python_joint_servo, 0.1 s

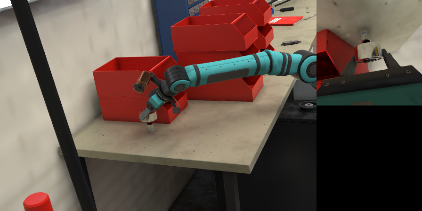R joints -40 39 48 -35 61 54, 953 608 84, 72 -6 -69, 8 100 1, 70. Camera 107 2045 751, 45 -82 -36, -89 -43 -15
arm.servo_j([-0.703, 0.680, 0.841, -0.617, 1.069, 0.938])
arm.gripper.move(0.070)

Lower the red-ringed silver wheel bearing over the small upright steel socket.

arm.servo_j([-0.704, 0.673, 0.893, -0.639, 1.033, 0.969])
arm.gripper.move(0.060)
